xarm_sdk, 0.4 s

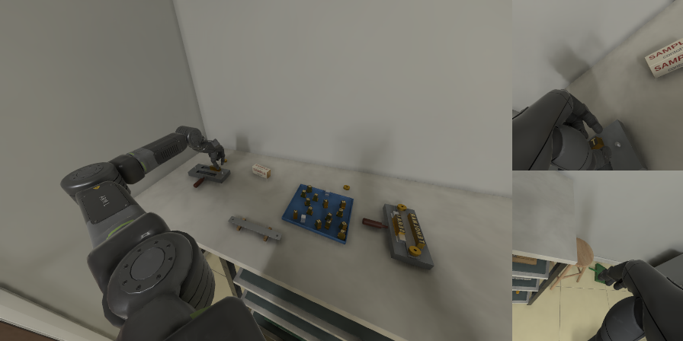R 319 -387 242, 0 0 -100, 100 0 0, 96, tips 15 -12 123, 21 106 124, 4 106 125, -13 107 122, -28 104 102. L 301 745 74, 4 2 -100, -86 -51 -4, 9, tips 15 -30 125, 15 -65 125, 7 -43 74, -10 -40 66, -21 -39 59. Base. Head 56 32. Camera 82 75 501, 43 70 -57, 82 -57 -7
right.set_servo_cartesian([318.5, -387.0, 241.8, -180.0, 0.1, 90.1])
right.set_gripper_position(850)
right.move_thumb(15.0, -12.0, 123.1)
right.move_index(21.1, 105.6, 124.2)
right.move_middle(4.0, 106.3, 125.3)
right.move_ring(-12.5, 106.7, 121.6)
right.move_little(-28.2, 104.4, 102.2)
left.set_servo_cartesian([301.3, 744.7, 74.4, -177.8, -0.3, -59.4])
left.set_gripper_position(81)
left.move_thumb(14.7, -29.7, 124.7)
left.move_index(15.0, -64.6, 125.3)
left.move_middle(6.5, -43.1, 73.6)
left.move_ring(-9.6, -40.0, 65.8)
left.move_little(-21.3, -39.1, 59.5)
base.move(0.0, 0.0, 0.0)
head.move(55.5, 32.2)

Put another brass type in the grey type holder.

right.set_servo_cartesian([318.7, -387.4, 241.6, -180.0, 0.1, 90.1])
left.set_servo_cartesian([335.9, 635.6, 74.5, -178.4, -0.3, -63.4])
left.move_thumb(14.5, -29.8, 124.7)
left.move_index(14.7, -64.4, 125.3)
left.move_middle(6.5, -43.4, 73.5)
left.move_ring(-9.6, -39.8, 65.8)
left.move_little(-21.3, -38.7, 59.8)
